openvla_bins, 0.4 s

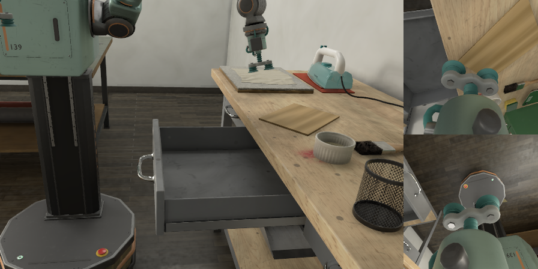R -437 -232 728, -6 91 40, -99 1 -16, 40. L 180 -194 1037, 18 96 23, 96 -13 -25, 40. Camera 1264, 6 -91 -40

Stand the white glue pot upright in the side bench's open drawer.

128 128 128 128 128 128 255 155 195 79 99 216 83 255
